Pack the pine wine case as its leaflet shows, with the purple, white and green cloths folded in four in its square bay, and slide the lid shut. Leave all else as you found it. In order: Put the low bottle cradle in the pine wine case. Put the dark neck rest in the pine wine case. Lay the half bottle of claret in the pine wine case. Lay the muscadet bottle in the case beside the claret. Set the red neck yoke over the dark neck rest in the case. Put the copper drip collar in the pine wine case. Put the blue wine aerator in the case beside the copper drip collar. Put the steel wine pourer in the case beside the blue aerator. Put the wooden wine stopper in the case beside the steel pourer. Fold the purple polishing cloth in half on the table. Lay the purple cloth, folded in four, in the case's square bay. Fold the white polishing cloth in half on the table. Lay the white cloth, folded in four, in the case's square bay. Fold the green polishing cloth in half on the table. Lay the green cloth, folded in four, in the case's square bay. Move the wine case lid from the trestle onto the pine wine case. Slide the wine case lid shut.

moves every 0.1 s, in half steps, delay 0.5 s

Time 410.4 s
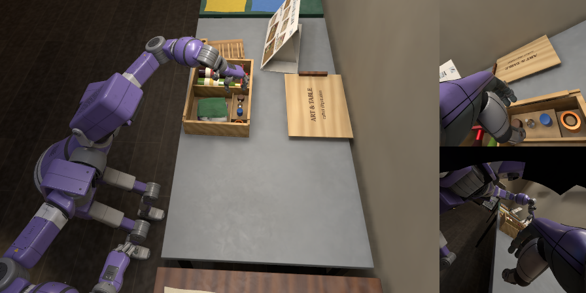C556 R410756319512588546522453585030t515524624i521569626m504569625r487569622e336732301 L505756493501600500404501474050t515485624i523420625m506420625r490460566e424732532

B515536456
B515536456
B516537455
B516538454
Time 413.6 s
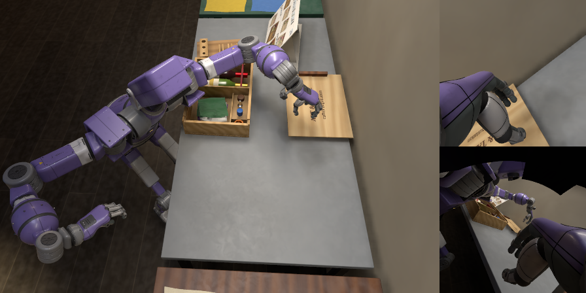C556 R397756352534588533564453561030t515524624i521569626m504569625r487569622e323732375 L572757461500600498400500508049t515485624i523421625m506421625r490460566e518733530

L514504546498474501500t500499500
L514504546498474501500
L514506546498474501500
L513506549497472502500
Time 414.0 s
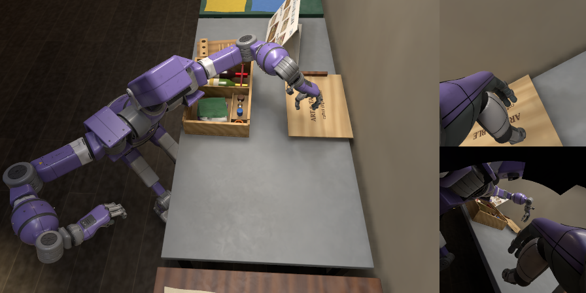C556 R397756352534588533564453561030t515524624i521569626m504569625r487569622e323732375 L575759471499600495401499489049t515485624i523421625m506421625r490460566e516735534

L512506547497472502500
L514506546498474501500i500501500m500501500
L515506548498474501500
L513504549498472501500
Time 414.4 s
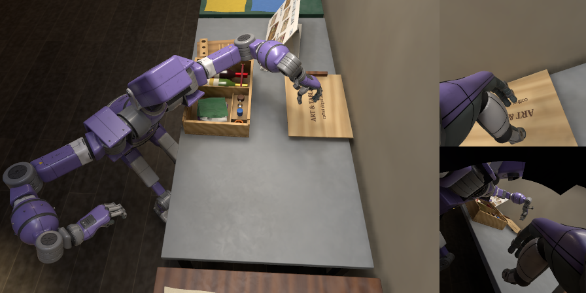C556 R397756352534588533564453561030t515524624i521569626m504569625r487569622e323732375 L578760481499600494405497470049t515485624i523421625m506421625r490460566e515736536

L514504546498474501500
L514506546498474501500
L514506546498474501500
L512506547498474501500
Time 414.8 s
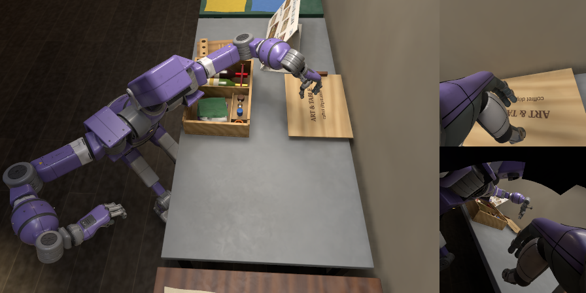C556 R397756352534588533564453561030t515524624i521569626m504569625r487569622e323732375 L581761492499600491414495449048t515484624i523422625m506422625r490460566e513737538

L513506549497472502500
L513508549496474501500
L514510550496474501500
L515512552494474499500t500499500
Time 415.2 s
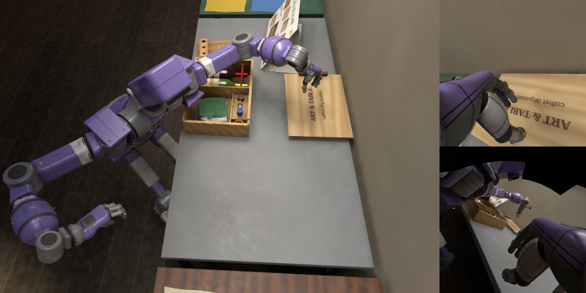C556 R397756352534588532564453561030t515524624i521569626m504569625r487569622e323732375 L584762501500599489425493435048t515484624i523422625m506422625r490460566e513737540

L515516552493474500500
L514516553492474498500
L514516553492474498500
L513516552492476498500
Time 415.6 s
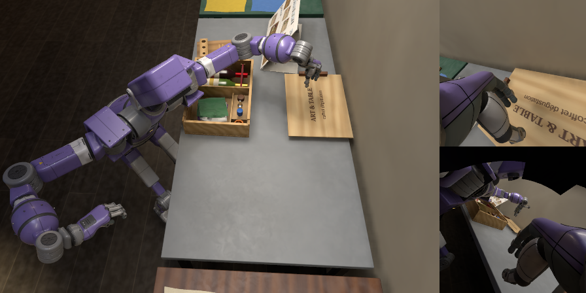C556 R397756352534588533564453561030t515524624i521569626m504569625r487569622e323732375 L587764512502599486440490421048t515484624i523422625m506422625r490460566e512738540

L513516552492476498500
L513516552492474498500
L515516552492474498500
L517520554492474498500
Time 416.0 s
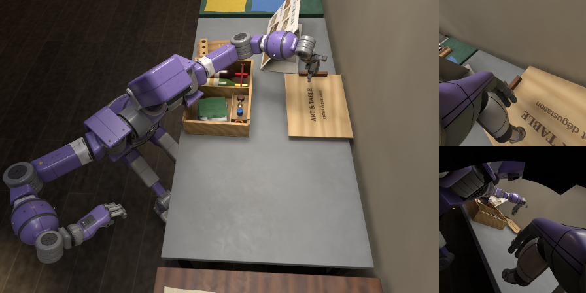C556 R397756352534588532564453561030t515524624i521569626m504569625r487569622e323732375 L590767523505598481456485411047t515484624i523422625m506422625r490460566e511738542

Re502500499 L517524554493476500500e504494492
L518528548494482499500
L515528538497488499500
L512526528500492500500
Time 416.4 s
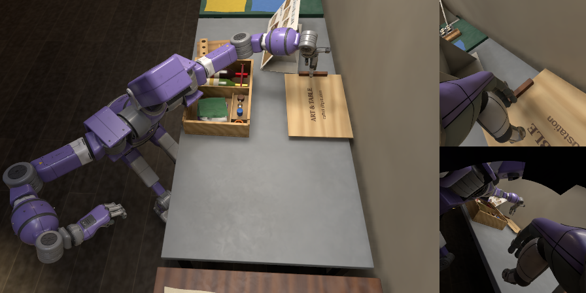C556 R397756352534588533564453561030t515524624i521569626m504569625r487569622e323732375 L594771536511596475476478405047t515484624i523422625m506422625r490460566e511739542

L509520518
L504512509
hold
hold
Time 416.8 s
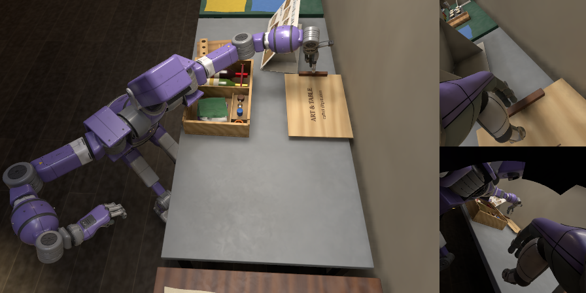C556 R397756352534588533564453561030t515524624i521569626m504569625r487569622e323732375 L597777545514595473487474404047t515484624i523422625m506422625r490460566e513738540

hold
L503502501i500501500m500501500
L504506502500498500500i501500500
L502512503t500495500i500503500m500503500r500500499
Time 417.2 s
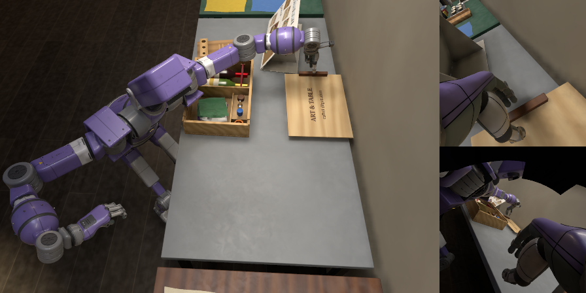C556 R397756352534588532564453561030t515524624i521569626m504569625r487569622e323732375 L598779548515595473489475404047t515484624i523422625m506422625r490460566e513738539

L503516505t500498500i500502500m500502500r500500499
L504520509t500496500i500503500m500502500
L506524508t500491499i500505499m500505499r500500498
L504526507t500498500i500502500m500502500r500500501
L503526505t500492499i499505500m500505499r500500499
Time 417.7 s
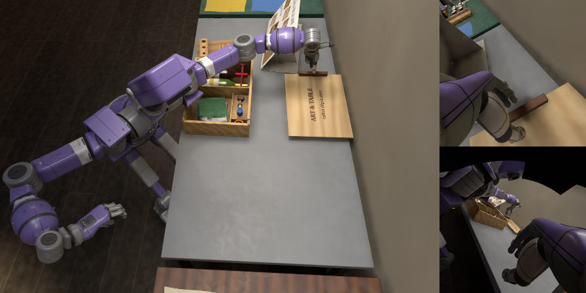C556 R397756352534588533564453561030t515524624i521569626m504569625r487569622e323732375 L599781548515595473490475404045t515483624i524423625m506423625r490460566e514739538

L499524503t500504501i500500501m500499501r500500501
L498518501t500502500m500499500
L501514502t500504501m500499501r500500501
L502510499
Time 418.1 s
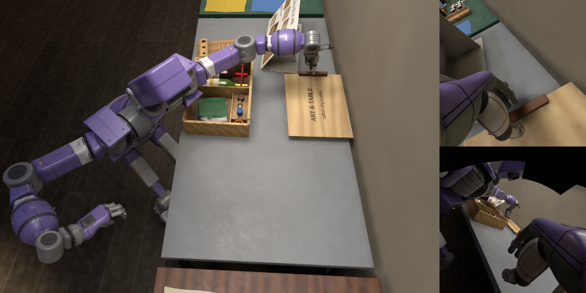C556 R397756352534588532564453561030t515524624i521569626m504569625r487569622e323732375 L600786550515595473490475404033t515476624i524428625m506428625r490460565e514740538

Lt500501500
hold
hold
Lt500498500i500502500m500501500
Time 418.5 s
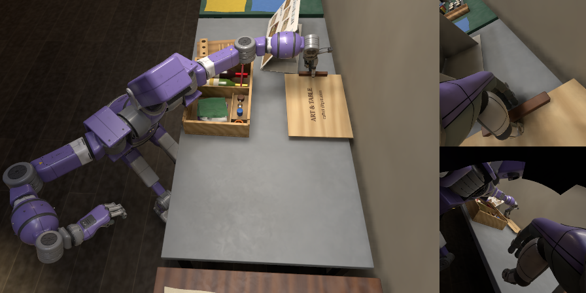C556 R397756352534588532564453561030t515524624i521569626m504569625r487569622e323732375 L600790550515595473490475404036t515478624i524428626m506427625r490460566e514741538

Lt501488498i499507498m500506498r500500499
Lt500498500i500504499m500503499r500500501
Lt500494499i500504499m500504499r501500500
Lt501485496i499509499m500508498r500500498
Lt500497500i500500501m500501500r500500499
Lt501488497i499505499m500506499r499500498
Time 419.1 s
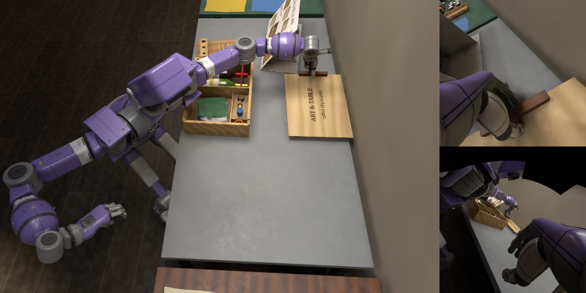C556 R397756352534588532564453561030t515524624i521569626m504569625r487569622e323732375 L600791550515595473490475404035t515478624i524429626m506428626r490460566e514741538

Lt502479492i499510496m499509496r500500497
Lt504466483i498519493m499517493
Lt505464480i498520492m499518491r500500497
Lt506461477i497521491m499520490r500500497
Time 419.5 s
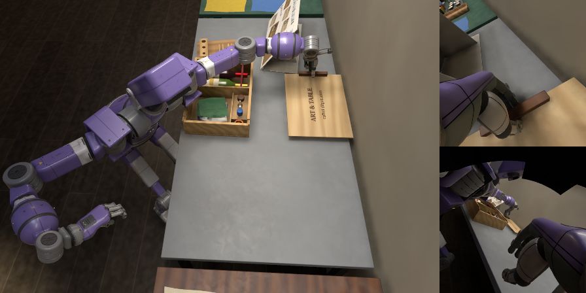C556 R397756352534588533564453561030t515524624i521569626m504569625r487569622e323732375 L600791550515595473490475404017t516467623i523436625m506436624r490460564e514741538

L500500500t506458475i497524490m499523489
Li497525490r500499497
Lt507458474
Lt507456473i491522491r500499498
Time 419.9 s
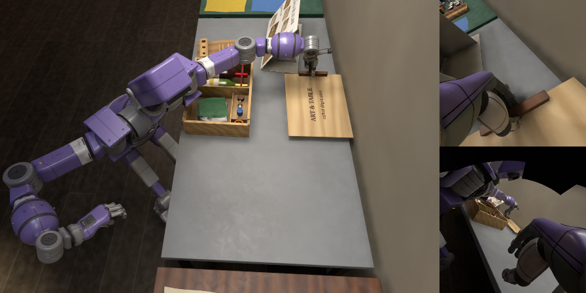C556 R397756352534588533564453561030t515524624i521569626m504569625r487569622e323732375 L600791550515595473490475404014t516465622i523437624m506437624r490460562e514741538

hold
Lt507456472i496523489r500499498
hold
hold
